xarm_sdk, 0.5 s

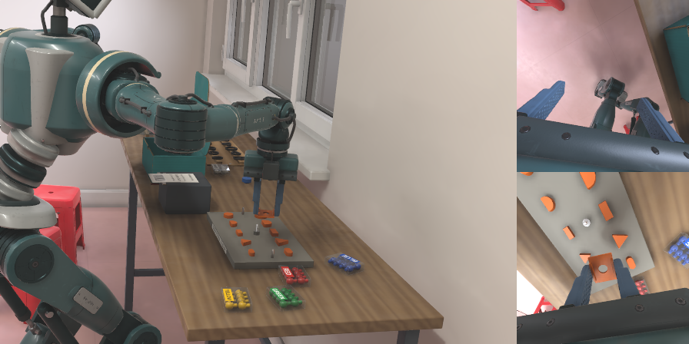R 250 -470 101, 0 1 -100, 69 -73 0, 33. L 298 312 165, -1 0 -100, 32 -95 -1, 110. Base. Camera -837 -1456 584, 70 66 -27, 70 -71 9
right.set_servo_cartesian([250.1, -469.7, 100.9, -179.9, -0.5, 43.5])
right.set_gripper_position(258)
left.set_servo_cartesian([298.5, 311.6, 164.7, -179.6, 0.3, 18.5])
left.set_gripper_position(850)
base.move(0.0, 0.0, 0.0)

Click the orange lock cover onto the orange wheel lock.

right.set_servo_cartesian([275.6, -330.1, 111.1, -179.5, -0.4, 48.6])
right.set_gripper_position(0)
left.set_servo_cartesian([298.6, 311.6, 164.5, -179.7, 0.3, 18.5])
base.move(0.0, 0.2, 0.0)
